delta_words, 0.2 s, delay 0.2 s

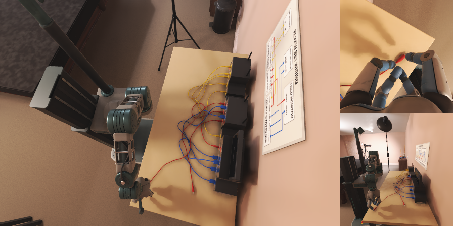R -238 1011 -28, 1 100 1, -84 0 54, 12, tips 0 -16 158, 45 0 158, 0 16 157, 7 0 143. Base. Camera 1064, -9 92 38, 100 10 0

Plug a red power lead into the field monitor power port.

R left 1 down 25 away 4 cw 1 close 1t500500500i500500500m500500500r500500500
